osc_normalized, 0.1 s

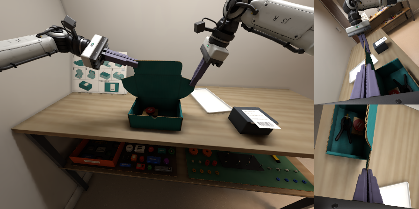R 616 -121 186, 24 25 -94, 97 -3 24, 2. L 588 126 271, 13 -94 -30, -89 2 -46, 2. Base. Head 4 34. Camera 158 7 365, 83 6 -55, 7 -100 0

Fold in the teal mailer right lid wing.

[0.003, 0.002, 0.002, 0.002, -0.002, 0.003, 1.00, -0.031, 0.002, -0.029, -0.003, -0.203, -0.006, 1.00, 0.000, 0.000, 0.000, 0.000, 0.000]
